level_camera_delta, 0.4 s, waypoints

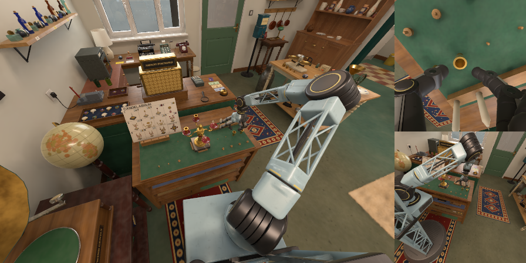R 318 812 741, -1 100 0, -98 -1 20, 42, tips 0 -34 176, 30 123 158, 0 32 178, -30 125 157. Base. Head -8 49. Camera 910, 0 75 66, 100 0 0

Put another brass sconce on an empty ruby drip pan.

R499508498500500500501t500500500i500501499m500500500r500500500 B500500500 E499500
